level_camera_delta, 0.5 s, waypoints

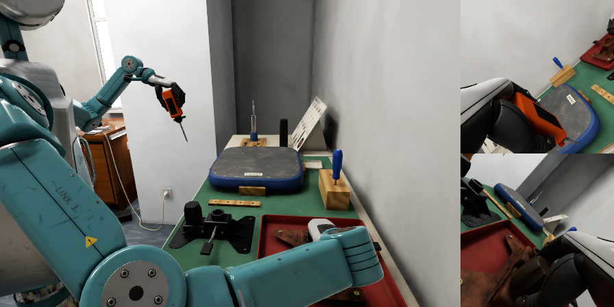R 168 403 475, 8 93 36, 13 -37 92, 49, tips 16 10 124, 23 74 126, 6 74 126. L -233 148 1064, 25 97 -3, -96 25 11, 36, tips 15 -22 124, 21 -72 126, 5 -74 125. Base. Camera 492, -2 32 95, 100 5 0

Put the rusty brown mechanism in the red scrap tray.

R499504500502500499485t500533493i498484497m500484494 L499499500500500500485t503470490i499522494m500508497 B500500500
